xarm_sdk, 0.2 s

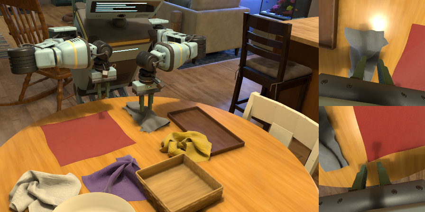R 328 -159 94, 1 -1 -100, -1 -100 1, 26. L 499 -35 85, 0 0 -100, -1 -100 0, 28. Base. Camera 1531 -611 717, -75 47 -47, 51 86 5
right.set_servo_cartesian([328.4, -159.4, 93.5, 179.7, -0.7, -0.4])
right.set_gripper_position(198)
left.set_servo_cartesian([499.0, -34.7, 85.4, 179.9, 0.0, -0.3])
left.set_gripper_position(215)
base.move(0.0, 0.0, 0.0)

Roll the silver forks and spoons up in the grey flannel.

right.set_servo_cartesian([326.3, -118.7, 85.5, 179.9, -0.7, -0.4])
left.set_servo_cartesian([490.5, -48.0, 79.4, 179.9, -0.2, -0.4])
base.move(-0.1, 0.2, 0.0)
